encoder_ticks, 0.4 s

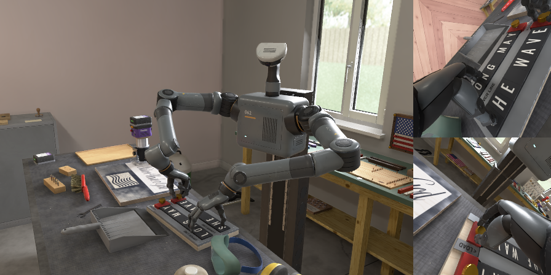R joints 85 58 -95 98 129 -83 -118, 460 -168 52, 1 0 -100, -97 26 -1, 19, tips 17 29 123, 25 64 124, 6 64 125, -13 42 57. L joints 57 63 -68 102 -114 42 -160, 544 80 44, 2 -1 -100, -80 61 -2, 96, tips 17 9 122, 29 -106 123, 6 -107 124, -18 -107 121. Torso joints 719. Base. Camera 1368 846 674, -70 -66 -27, -69 73 1
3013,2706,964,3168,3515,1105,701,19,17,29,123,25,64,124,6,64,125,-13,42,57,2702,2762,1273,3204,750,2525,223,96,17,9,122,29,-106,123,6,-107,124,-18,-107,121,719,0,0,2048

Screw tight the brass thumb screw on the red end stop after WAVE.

2993,2866,947,3278,3574,1405,1067,4,18,40,120,25,59,123,6,58,122,-13,43,56,2701,2753,1267,3190,758,2531,214,96,18,9,122,29,-106,123,6,-106,125,-18,-107,121,720,0,0,2048
